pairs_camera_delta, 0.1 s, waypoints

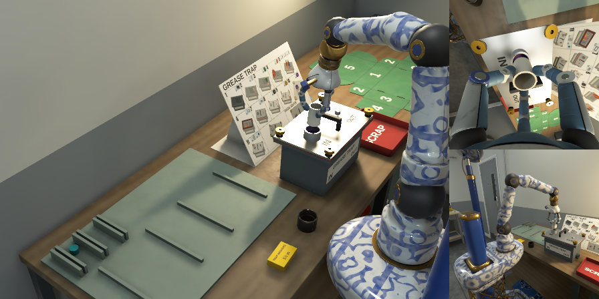R 268 -120 1499, -11 75 65, -22 -65 72, 33, tips 0 -24 146, 21 12 146, -21 12 146. Base. Camera 1057, -1 -81 -59

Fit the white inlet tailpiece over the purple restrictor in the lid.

position x=-1 y=+9 z=+8 rotation rx=+0.1 ry=+0.8 rz=-0.2 grip=-15 thumb thumb_x=+0 thumb_y=+22 thumb_z=-11 index index_x=-28 index_y=-15 index_z=-17 middle middle_x=+29 middle_y=-15 middle_z=-18 | base forward=+0 left=-1 turn_left=+0.0
